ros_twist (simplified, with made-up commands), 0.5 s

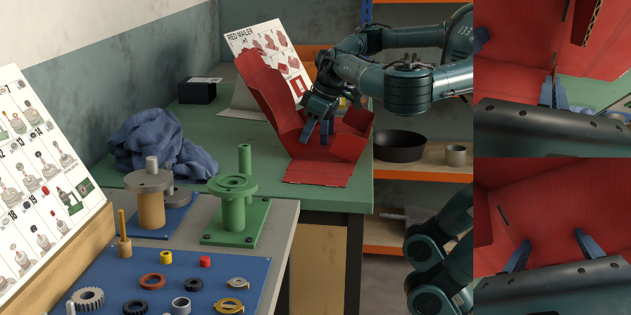R 447 13 15, 1 0 -100, 8 100 0, 80. L 488 185 63, 38 -3 -92, 7 100 0, 3. Base. Camera 310 1572 523, 23 -91 -34, -97 -24 -3

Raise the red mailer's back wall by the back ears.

right_twist: {linear: {x: 0.000, y: 0.000, z: 0.000}, angular: {x: 0.00, y: 0.00, z: 0.00}}
right_gripper: {position: 0.080}
left_twist: {linear: {x: -0.033, y: 0.002, z: -0.043}, angular: {x: -0.02, y: -0.19, z: 0.00}}
left_gripper: {position: 0.004}
cmd_vel: {linear: {x: 0.000, y: 0.000}, angular: {z: 0.000}}
